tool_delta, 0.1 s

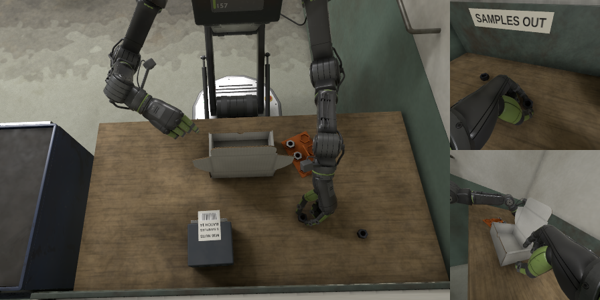R -133 806 420, 51 86 -5, 68 -43 -59, 22, tips 15 21 125, 15 72 125, 6 43 74, -10 40 66, -22 39 60. L 197 909 174, -49 80 -34, -57 0 82, 11, tips 16 -28 125, 15 -65 126, 6 -44 74, -10 -40 66, -21 -39 60. Base. Camera 1774, -3 92 39, 100 4 0

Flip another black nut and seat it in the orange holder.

R526530524496494473500t500500500i500500500m500500501r500500500l500500500 L500500500500500500489t500495498i501506498m500500500r500500500l499500500
